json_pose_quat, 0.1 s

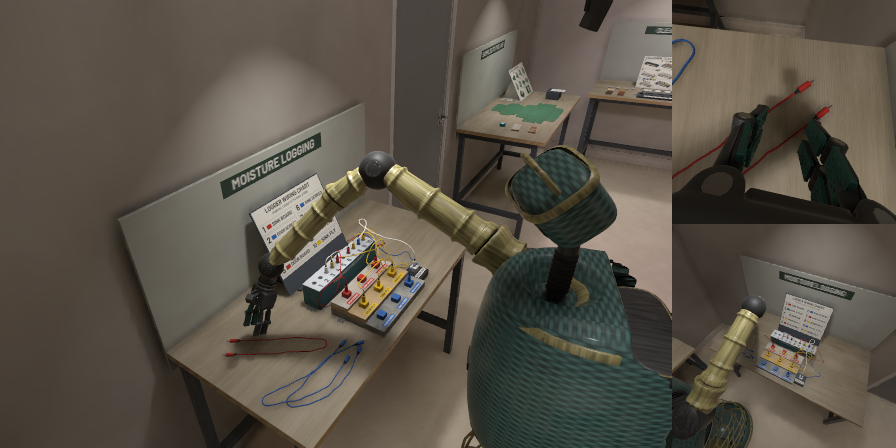R 907 -127 95, 21 36 -91, 87 -50 0, 51. Base. Camera 228 808 1166, 31 -80 -52, -94 -33 -5
{"arm": {"position": [0.907, -0.127, 0.095], "rotation": [0.106, -0.847, -0.488, -0.183], "gripper": 0.051}, "base": [0.000, 0.000, 0.000]}

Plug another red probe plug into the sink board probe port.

{"arm": {"position": [0.926, -0.127, 0.094], "rotation": [0.118, -0.872, -0.397, -0.262]}}
